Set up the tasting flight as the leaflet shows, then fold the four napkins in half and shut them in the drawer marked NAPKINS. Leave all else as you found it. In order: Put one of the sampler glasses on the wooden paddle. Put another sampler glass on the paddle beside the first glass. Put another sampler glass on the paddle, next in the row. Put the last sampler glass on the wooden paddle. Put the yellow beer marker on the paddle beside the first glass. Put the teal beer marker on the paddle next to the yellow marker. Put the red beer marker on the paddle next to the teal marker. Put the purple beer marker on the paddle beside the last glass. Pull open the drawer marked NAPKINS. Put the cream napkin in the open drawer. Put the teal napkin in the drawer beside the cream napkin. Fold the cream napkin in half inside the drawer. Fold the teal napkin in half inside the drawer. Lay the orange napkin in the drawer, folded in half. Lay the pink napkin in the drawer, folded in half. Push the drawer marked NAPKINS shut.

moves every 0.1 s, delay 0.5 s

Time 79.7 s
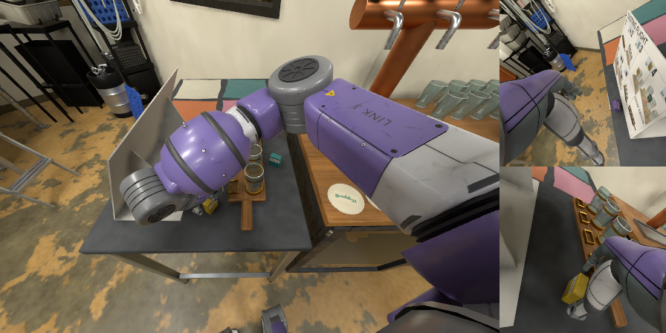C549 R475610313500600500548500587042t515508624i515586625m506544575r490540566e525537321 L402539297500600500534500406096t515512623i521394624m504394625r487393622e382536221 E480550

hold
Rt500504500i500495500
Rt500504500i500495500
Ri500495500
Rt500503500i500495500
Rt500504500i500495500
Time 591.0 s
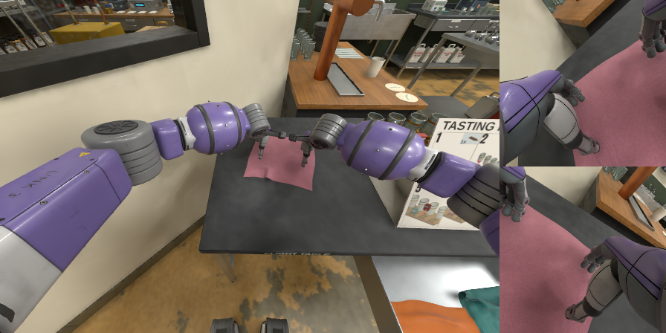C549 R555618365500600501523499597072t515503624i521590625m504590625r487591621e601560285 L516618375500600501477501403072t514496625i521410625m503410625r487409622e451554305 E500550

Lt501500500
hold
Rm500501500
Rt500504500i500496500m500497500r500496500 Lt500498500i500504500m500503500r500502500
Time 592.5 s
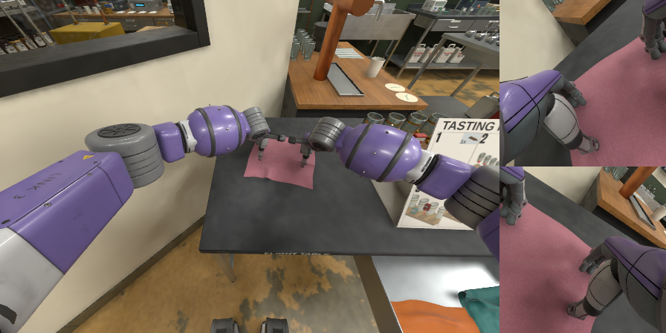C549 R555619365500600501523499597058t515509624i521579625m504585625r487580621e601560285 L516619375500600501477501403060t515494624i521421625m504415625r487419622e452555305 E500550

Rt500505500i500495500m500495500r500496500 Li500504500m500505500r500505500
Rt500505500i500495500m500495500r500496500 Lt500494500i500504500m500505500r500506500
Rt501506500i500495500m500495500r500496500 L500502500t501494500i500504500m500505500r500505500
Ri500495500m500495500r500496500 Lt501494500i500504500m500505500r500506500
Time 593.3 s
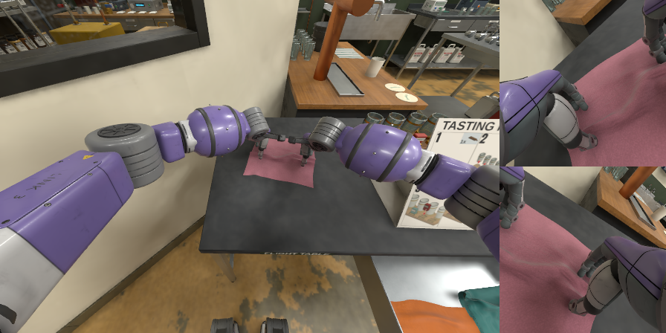C549 R555619365500600501523499597043t514514624i521567625m504577626r487569621e601560286 L516619375500600501477501403045t514488624i521433625m504422626r487432622e452555305 E500550

Rt500507500i500495500m500494500r500496500 Lt500493500i500505500m500506500r500506500
Rt500508500i500495500m500494500r500496500 Lt500493500i500505500m500506499r500506500
Rt500503500i500495500m500494500r500496500 L499502500500500500500t500492500i500505500m500507499r500506500
Ri500494500m500494499r500496500 Lt500492500i500505500m500506500r500506500
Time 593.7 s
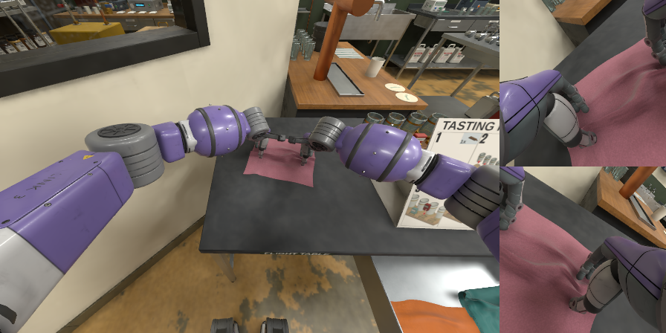C549 R555619365500600501523499597036t515517625i521561625m504573626r487565621e601560286 L516619375500600501477501403038t515485625i521437625m504425626r487438622e452555305 E500550

Ri500494499m500494499r500496500 Lt501491499i500505500m500505500r500506500
Ri500494498m500494499r500496500 Lt500496499i500506500m500505500
Ri500495499m500495500r500495500 Li500506499m500506500
Rm500495500r500495500 Lm500505500r500501499
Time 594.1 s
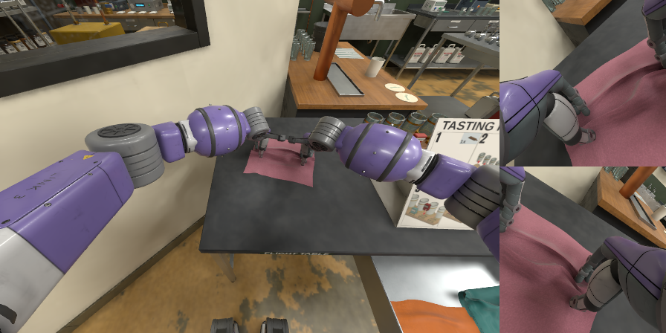C549 R555619365500600500523500597026t514519625i521555626m504566626r487559621e601560286 L516619375500600501477501403026t514480625i521444625m504433625r487447622e452555306 E500550

Rm500495500r500495500 L500502501i500503499m500505500
Rm500495500r500495500 Lm500506500
Rm500495500r500496500 Lm500506500
Rm500495500 Lm500506500
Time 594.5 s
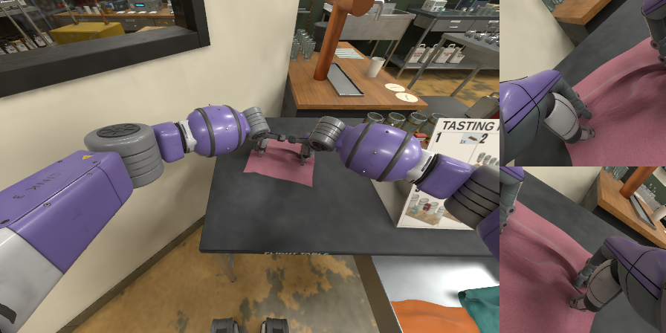C549 R555619365500600500523500597020t514518625i521548624m504559625r487555621e601560286 L516619375500600501477501403018t515477625i521449626m504438625r487452622e452555305 E500550

Rm500495500 Lm500507499
Rt501512499i500501501m501500500 Lt500494500m501502499
Rt501517498i500499500m500500499 Lt501490499i500503499m501502499
Rt501521496i499495498m500498498 Lt501486497i499506497m501502498
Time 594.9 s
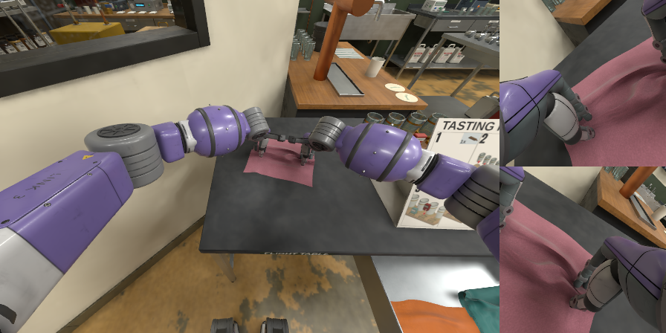C549 R555619365500600500523500597016t515518625i521546624m504552625r487548622e601560286 L516619375500600501477501403012t515476624i521453624m504445626r487453621e452555305 E500550

Rt501517497m500497499 Lt501486497m500504499
Ri500496498m500497499 Li500503499
Lm500503499
Rt501510498m500498500 Li500503499
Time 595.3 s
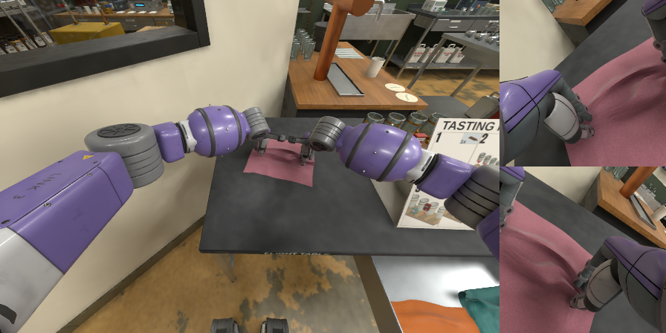C549 R555619365500600500523500597010t515524625i521547625m504550625r487547621e601560286 L516619375500600501477501403007t515473625i521454624m504448625r487453621e452555305 E500550

Ri499495498 Lt501492498m500504498
hold
Rm501498499
Rm500497499
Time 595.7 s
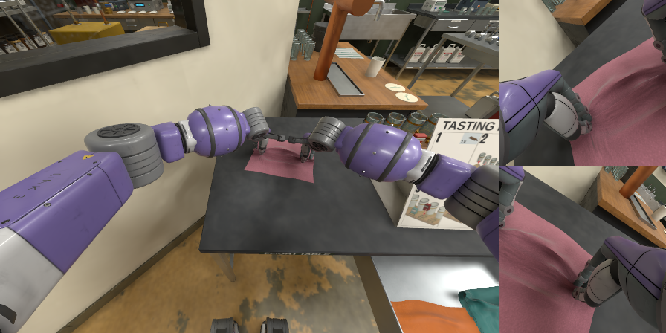C549 R555619365500600501523499597000t515532624i521546624m504547624r487547621e601560286 L516619375500600501477501403000t515466623i521456624m504450625r487453621e452555305 E500550

hold
hold
Rt501510497
hold
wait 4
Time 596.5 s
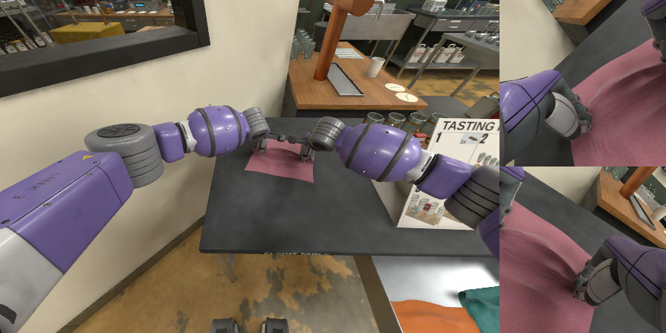C549 R555619365500600501523499597000t515533624i521547624m503546624r487547621e601560286 L516619375500600501477501403000t515466624i521456623m504450625r487453621e452555305 E500550

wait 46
R501501500 L500501500
R501499500 L500499500
R501497500 L500497500
R500495500 L500495501
R500493500 L500493501
R500492500 L500492500
R500491500 L500490500
R500489500 L500489500
R500487500 L500488500
R500488500 L500488500
